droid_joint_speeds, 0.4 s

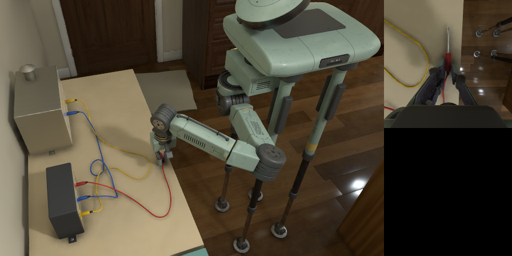R joints -86 94 72 131 -111 -94 45, 550 84 885, 0 -16 -99, -100 3 0, 13. Torso joints 599. Base. Camera 780 910 1859, -28 -67 -69, -93 36 3

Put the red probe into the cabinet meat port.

[0.20, 0.41, -0.26, -0.21, -0.35, 0.07, -0.76, 1.00, -0.001, 0.000, 0.000, 0.000]
